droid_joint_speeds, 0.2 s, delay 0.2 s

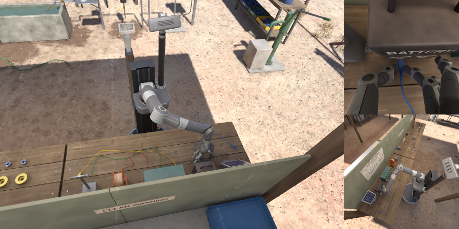R joints 7 69 63 94 104 -80 35, 673 296 67, 45 -12 -88, -23 -97 2, 9, tips 0 -19 175, 30 93 177, 0 13 178, -30 94 177. Torso joints 844. Camera 1230 -258 1554, -57 24 -79, 32 94 6

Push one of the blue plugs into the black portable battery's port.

[-0.09, 0.02, -0.05, -0.16, 0.09, -0.06, 0.05, 1.00, 0.000, 0.029, -0.019, 0.000, 0.005, -0.005, 0.000, -0.045, -0.036, 0.000, 0.000, 0.000, 0.000]
